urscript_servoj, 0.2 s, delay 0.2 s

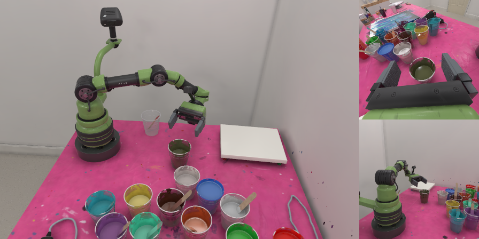R joints -16 78 49 -107 139 -95, 352 -41 159, -37 -89 -26, -93 38 0, 94. Camera 371 -792 728, -4 81 -58, 100 6 2
servoj([-0.2770, 1.3581, 0.8600, -1.8652, 2.4334, -1.6550])
rq_move(0)

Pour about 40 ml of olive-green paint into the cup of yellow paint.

servoj([-0.2714, 1.4473, 0.8017, -1.8318, 2.3921, -1.6018])
